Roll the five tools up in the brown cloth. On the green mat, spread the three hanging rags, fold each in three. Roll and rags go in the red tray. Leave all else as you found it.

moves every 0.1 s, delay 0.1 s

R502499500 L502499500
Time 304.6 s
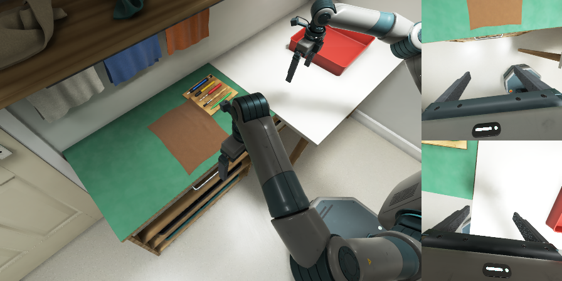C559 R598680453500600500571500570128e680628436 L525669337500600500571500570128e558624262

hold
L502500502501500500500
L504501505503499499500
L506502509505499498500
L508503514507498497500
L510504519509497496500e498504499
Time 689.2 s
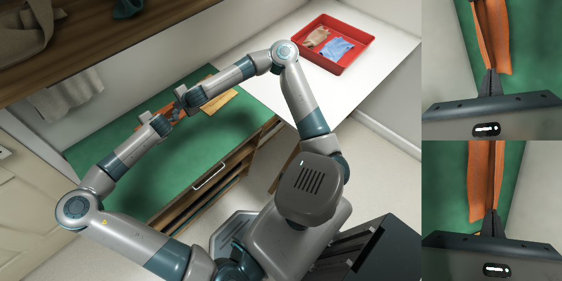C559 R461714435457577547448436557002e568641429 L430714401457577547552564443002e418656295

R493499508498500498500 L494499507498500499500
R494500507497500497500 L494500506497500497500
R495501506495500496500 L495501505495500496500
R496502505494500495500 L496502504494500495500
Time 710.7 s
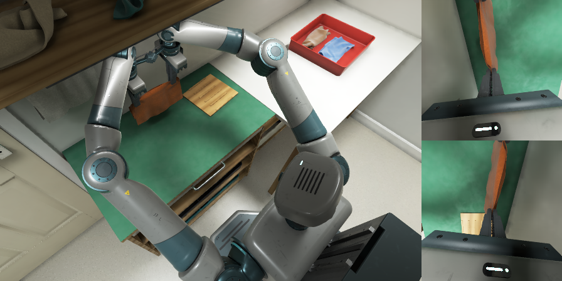C559 R463675434489599513433483572003e552630416 L430675404488599512567517428004e438637315

hold
hold
hold
hold
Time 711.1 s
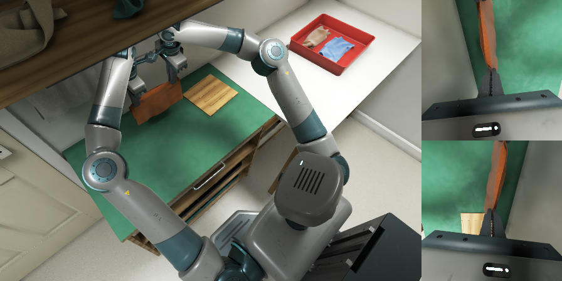C559 R463675434489599513433483572003e552630416 L430675404488599512567517428004e438637315

hold
hold
hold
B498498500
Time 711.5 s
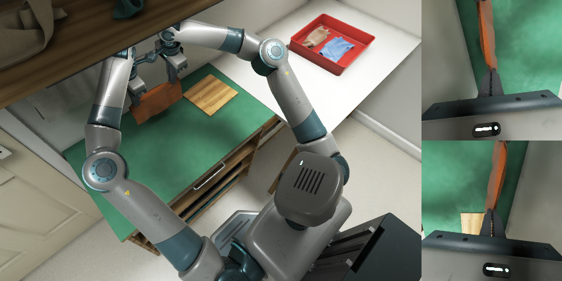C559 R463675434489599513433483572003e552630416 L430675404488599512567517428004e438637315

B494493500
L502498499 B487485501
B479476502
R505497500500500501500 B473469502
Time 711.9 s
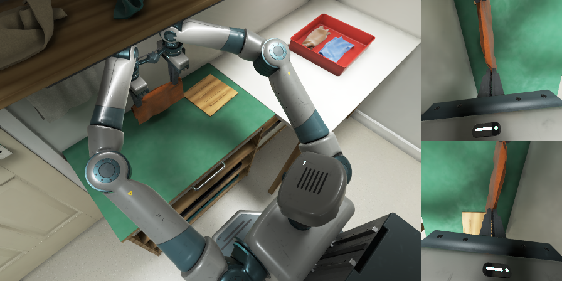C559 R466675434489599513433483572003e557630416 L433676404489599512567517428004e442637315

L504497500 B468463502
B463458502
B460454503
B458452503
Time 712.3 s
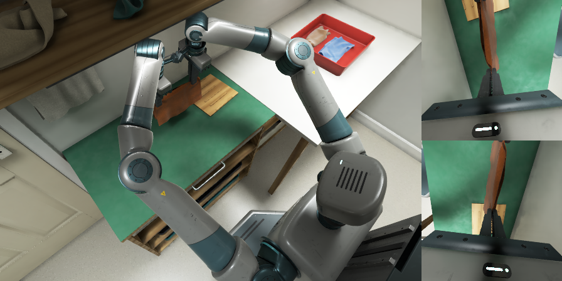C559 R487675434489599513432483572003e577630417 L454675404488599512568517428004e463637315

B457451503
B457451502
B458452502
B460455503
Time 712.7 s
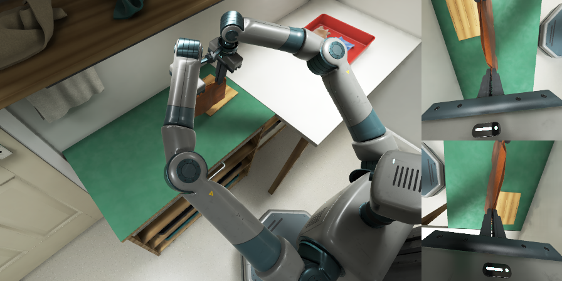C559 R514675434488598513432483571003e604630418 L482675403488599512568517429004e491637315

B464459503
B469464502
B474470501
B481477501
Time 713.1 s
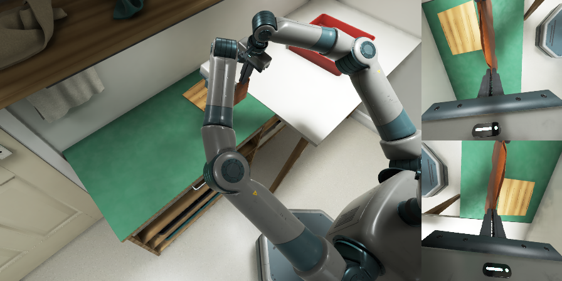C559 R538675434488598513431483571003e628630419 L506675404488598512569517429004e515637315

B488485501
B494493501
B498497500
B500494500
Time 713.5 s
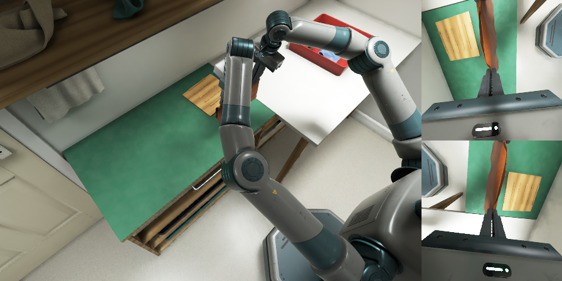C559 R547675435488598512431483570003e637630419 L515675404488598512569517430004e525637315

B500488500
B500481500
B500475500
B500470500
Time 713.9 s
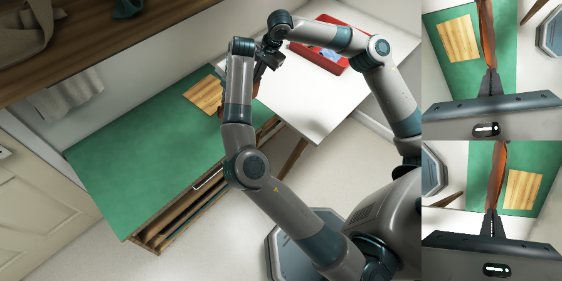C559 R550675438488598513431483570003e640630423 L518675407488599512569517430004e528637318

B499465499
B499460500
B500455500
B500451499
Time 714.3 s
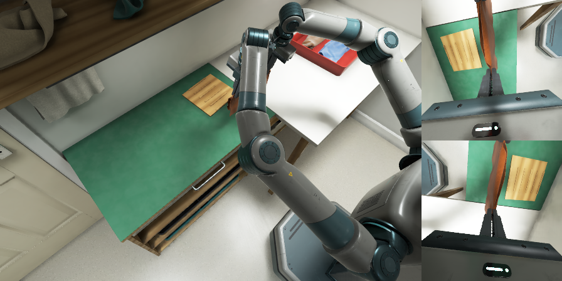C559 R561675448488598513431483570003e652630433 L529675417488599512569517430004e539637329

B499446499
B499442500
B499439500
B499437499
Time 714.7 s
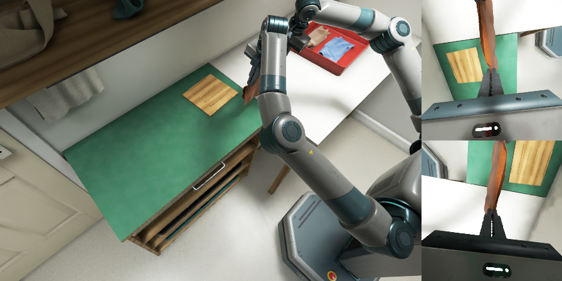C559 R578675465488599513431483571003e669630449 L546675434488599512569517429004e556637345

B499434499
B499431499
B499429500
B499429500
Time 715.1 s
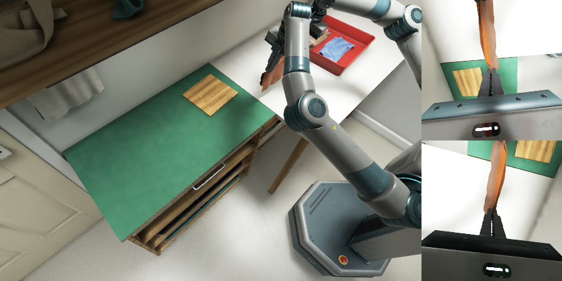C559 R600675485488598513431483571003e690630469 L568675454488599512569517429004e578637366

B499428499
B499427499
B499427500
B499428499
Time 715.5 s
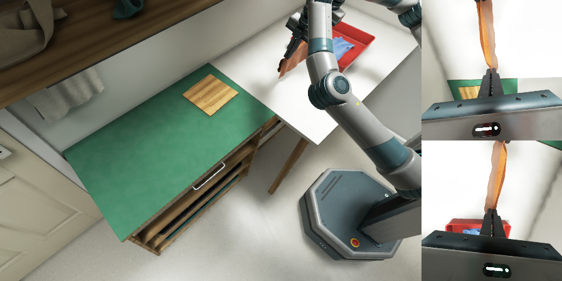C559 R624675507488598513432483571003e714630491 L591675476488599512568517429004e601637388

B499429499
B499431499
B499433500
B500435500
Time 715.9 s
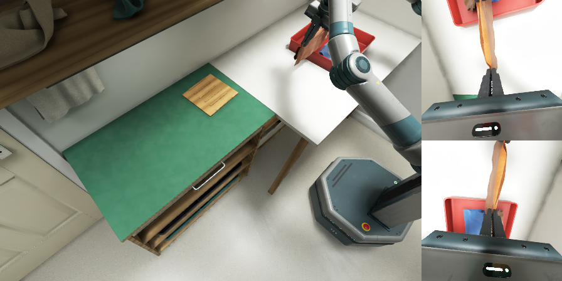C559 R647675529488598513432483571003e737630513 L615675498488599512568517429004e624637410

B500437499
B499441499
B499445500
B499449500
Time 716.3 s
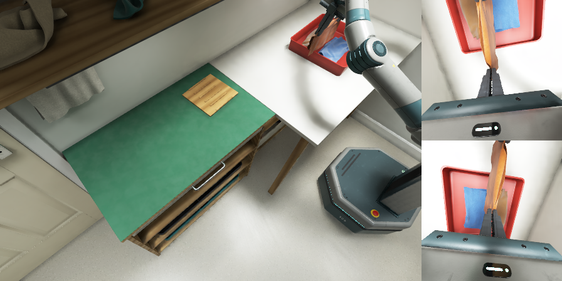C559 R668675548488599512432483571003e758630532 L635675518488599512568517429004e644637429

B499453499
B499457499
B500462500
B500468500
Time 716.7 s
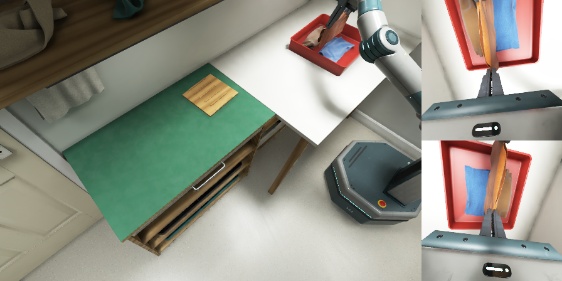C559 R683675563488598513432483571003e773630546 L651675532488599512568517429004e660637443

B500474500
B500479500
B500484500
B500490500
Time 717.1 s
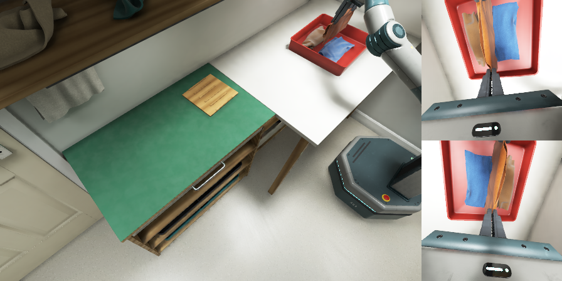C559 R692675571488598513432483571003e782630555 L660675541488599512568517429004e669637452

hold
hold
hold
hold
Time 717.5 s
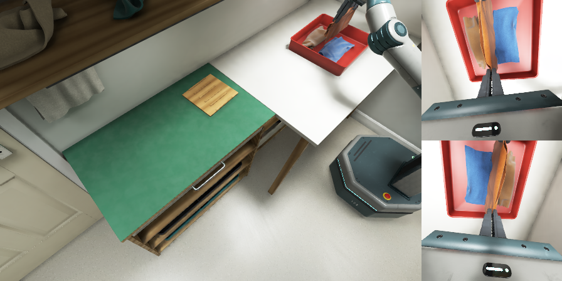C559 R694675573488598513432483571003e784630556 L662675543488599512568517429004e671637454

hold
hold
R501499499
hold
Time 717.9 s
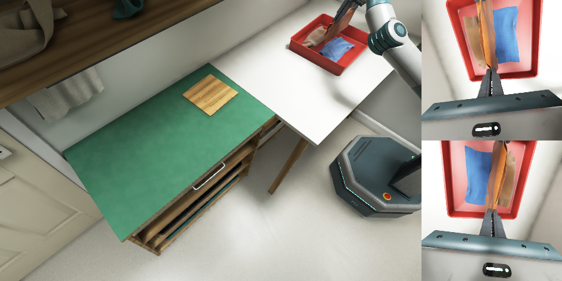C559 R694675573488598513432483571003e784630556 L662675542488599512568517429004e671637454

R499503500 L499503500
R498507502501500501500 L498507502501500501500
R495514505502499502500 L496514504502499502500
R493519507502499502500 L494519506503499502500
R492523508502499503500 L493522507503499503500
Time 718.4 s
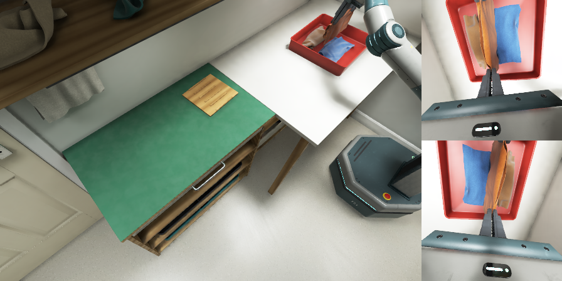C559 R692678574487598514432481571003e784631557 L661678543487598513568519429004e670638454

R491524509503499503500 L492523507503499503500
R492523508503499503500 L493523507
R494522507503500503500 L494522505503500502500
R496520505e500510505 L496520504503500502500
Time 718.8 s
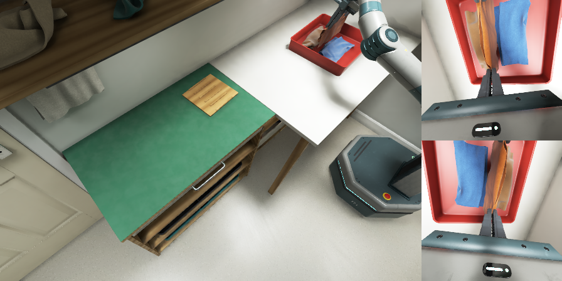C559 R689687577484597516432477569003e784636560 L658686546484597516568523431004e667643453

R498517504502500502500 L498517502
R499515501502500502500 L499516501502500502500
R500515500502500502500 L500515499502500502500e495507497
R502514497502500502500 L502514497502500503500
